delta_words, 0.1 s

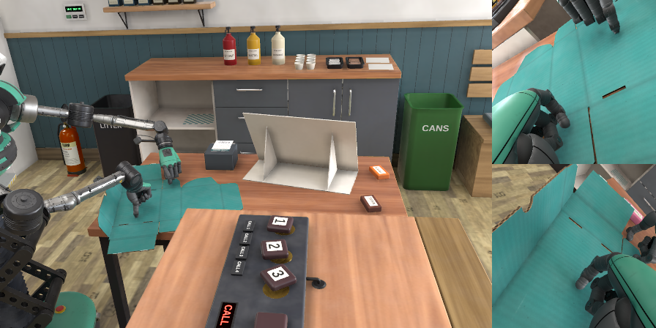R -422 803 1357, 1 100 0, -11 0 99, 42, tips 15 8 118, 15 86 119, 6 44 74, -10 40 66, -22 39 60. L -347 813 1572, 3 99 -11, -34 11 93, 29, tips 16 -16 107, 16 -77 107, 6 -44 74, -10 -40 66, -22 -39 59. Base. Camera 814, -2 43 90, 100 5 0

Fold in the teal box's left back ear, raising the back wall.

R left 1 down 21 near 4 tipnear 1 tipleft 1 close 3t499502500i501497502m500500501r500501500l500500500 L right 3 up 7 near 5 tipaway 4 tipleft 1 close 2t501498499i500500500m500500500r500500500l500500500 B500500500
